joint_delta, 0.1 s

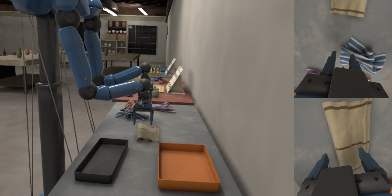R joints -28 8 91 0 -100 -66, 439 -23 871, 0 0 -100, 100 7 0, 88. L joints 2 1 113 0 -109 -92, 446 228 942, 8 0 -100, -100 0 -8, 39. Torso joints 768. Base. Camera 523 -1439 1342, -4 97 -22, 100 5 4

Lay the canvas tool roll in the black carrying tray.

R498500468500533502497 B500500500
